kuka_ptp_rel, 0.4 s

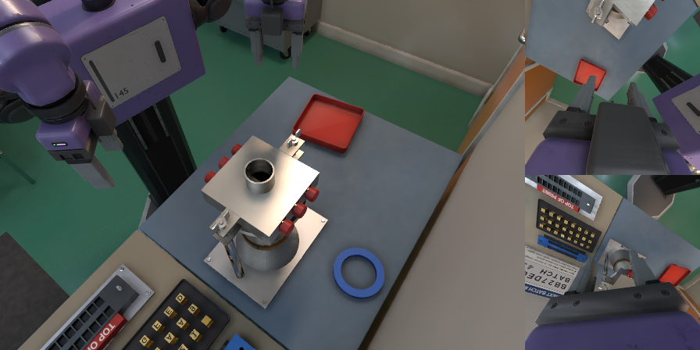R joints 153 42 59 104 -5 -118 40, 417 -175 402, 0 0 -100, -78 62 1, 59. L joints 164 35 44 104 -1 -109 27, 417 175 402, 0 0 -100, -78 -62 0, 59. Torso joints 741. Base. Camera 820 -172 823, -45 32 -84, 65 76 -6

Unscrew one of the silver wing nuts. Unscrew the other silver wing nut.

R: PTP_REL {A1 -1.40, A2 -0.81, A3 -0.10, A4 -1.55, A5 -0.55, A6 0.17, A7 -0.92}
L: PTP_REL {A1 -1.62, A2 -0.74, A3 -0.04, A4 -1.54, A5 -0.38, A6 0.16, A7 -0.81}
SET_base({forward 15.2, left 0.0, turn_left -0.11})
